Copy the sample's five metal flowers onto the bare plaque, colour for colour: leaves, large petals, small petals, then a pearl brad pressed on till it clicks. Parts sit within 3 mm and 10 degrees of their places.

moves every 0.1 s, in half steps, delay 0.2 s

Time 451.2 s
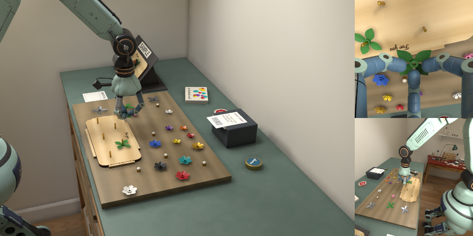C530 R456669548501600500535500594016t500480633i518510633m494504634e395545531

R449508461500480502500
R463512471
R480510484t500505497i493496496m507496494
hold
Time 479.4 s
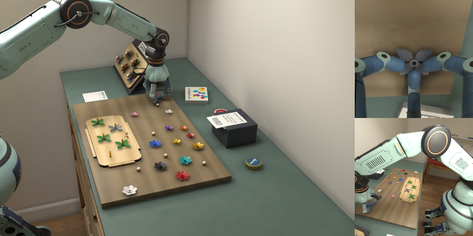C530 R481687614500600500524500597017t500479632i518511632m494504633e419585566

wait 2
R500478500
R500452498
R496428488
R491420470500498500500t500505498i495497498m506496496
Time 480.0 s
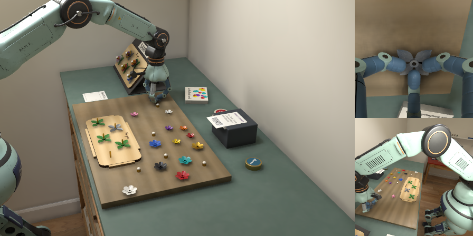C530 R481683614500600500524500597017t500479632i518511632m494504633e418582565

R481440438i494497497m507496495
R474472407t500506497i493496496
R470492393t500506497i492495496m508495493
R470500393500498502500
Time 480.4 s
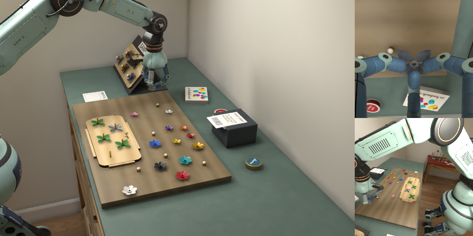C530 R478670604501600500523500597016t500480633i518511632m494504633e412568557

R470500393
R470500393498498500500
R470500393
R470500393
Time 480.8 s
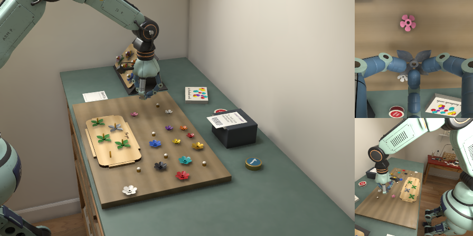C530 R471669578501600501522499598016t500480633i518510632m494504633e407557545

R470500395498498502500
R470500395
R470500395
R472500393
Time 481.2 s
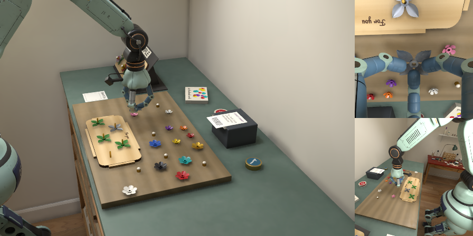C530 R465669558500600501521499598016t500480633i518510632m494504633e401549534

R472500395498498500500
R470500395
R470502395
R472504399
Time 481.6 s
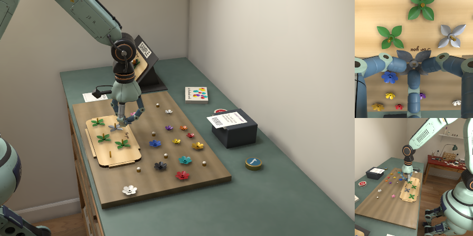C530 R459669535500600500519499598016t500480633i517510632m494504633e395545526

R478508418498498500500
R485512444
R493508472
hold
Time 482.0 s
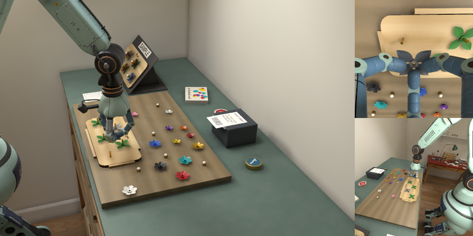C530 R453671515500600501519499598016t500480633i517510632m494503633e393544520

R500500500
hold
R502504500
R500516500
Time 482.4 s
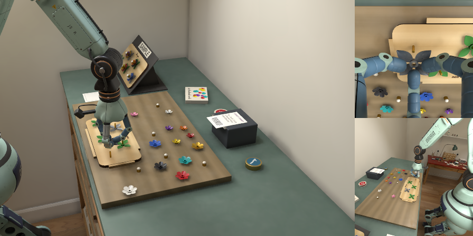C530 R452671513500600500518500598016t500480633i517510632m494504633e394544520

R500528500
R500530498
R500524498
R498520500
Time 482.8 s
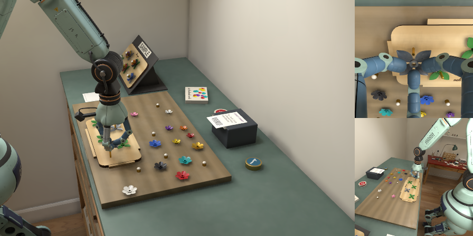C530 R452675513500600500518500598016t500480633i517510632m494503633e397546520

R498516500
R500508500
hold
hold
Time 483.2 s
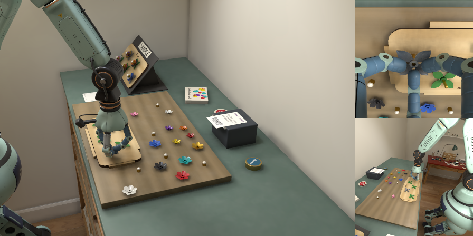C530 R452680512500600500519500598015t500480633i517510632m494503633e399547519

R502510500
R502518500
R502520500
R502518500t500506497
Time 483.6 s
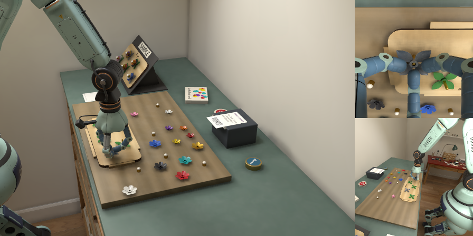C530 R452681512500600500519500598015t500480633i517510632m494503633e401548519

R502512500t500504498i495497497m503498496
Rt500498500i501500499m492505499
Rt500494500i505503500m484509499
Rm483510500
